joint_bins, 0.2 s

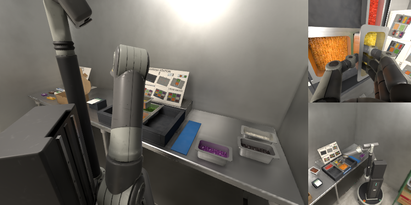R joints -59 18 36 96 -60 61 51, 181 632 179, 38 40 -84, 58 61 55, 0, tips 0 -10 174, 30 11 177, 0 11 177, -30 10 177. Torso joints 604. Base. Camera 88 -297 572, 21 89 -40, 97 -23 1

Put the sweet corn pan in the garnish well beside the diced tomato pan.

102 147 126 104 109 151 136 0 128 127 129 128 127 128 128 127 128 128 128 128 128 128 128 128
